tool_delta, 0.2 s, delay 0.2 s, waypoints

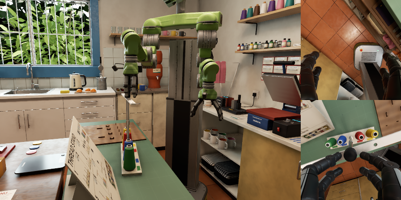R -90 149 959, 0 100 0, 4 0 100, 36, tips 19 -26 147, 18 26 147, -18 26 147, -18 -26 146. L 301 277 1039, 0 100 0, -88 0 48, 126, tips 18 74 147, 18 -74 147, -18 -74 147, -18 74 147. Base. Camera 484, 0 18 98, 100 -1 0

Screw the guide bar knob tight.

R506513500500500403501t500499500i500501500m500500500r500501500 L500501500500500500500 B500499500
